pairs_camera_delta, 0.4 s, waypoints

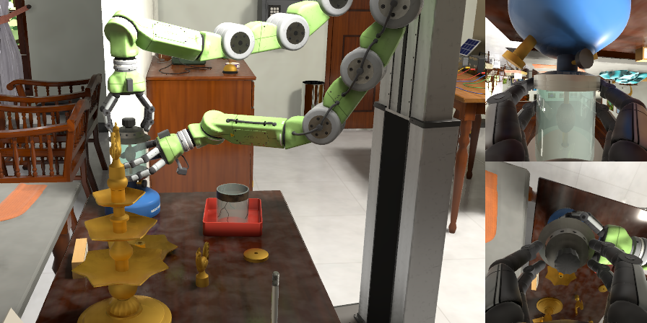R -300 -92 1558, -1 95 31, 93 -10 35, 70, tips 18 -43 146, 18 43 146, -18 44 146, -18 -44 147. L -304 11 1592, -90 42 -11, 25 30 -92, 87, tips 18 52 147, 18 -51 147, -18 -43 147, -18 44 147. Base. Camera 633, 1 -95 -30

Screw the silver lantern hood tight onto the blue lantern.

R: position x=+0 y=+0 z=-1 rotation rx=+0.2 ry=-51.5 rz=-16.5 grip=+1 thumb thumb_x=+0 thumb_y=+0 thumb_z=+0 index index_x=+0 index_y=+0 index_z=+0 middle middle_x=+0 middle_y=+1 middle_z=+0 ring ring_x=+0 ring_y=+0 ring_z=+0 | L: position x=+1 y=+0 z=+0 rotation rx=+0.0 ry=-0.1 rz=+0.1 grip=-15 thumb thumb_x=+0 thumb_y=-15 thumb_z=+0 index index_x=+0 index_y=+26 index_z=-2 middle middle_x=+0 middle_y=+21 middle_z=-3 ring ring_x=+0 ring_y=-24 ring_z=-3 | base forward=+0 left=+0 turn_left=+0.0
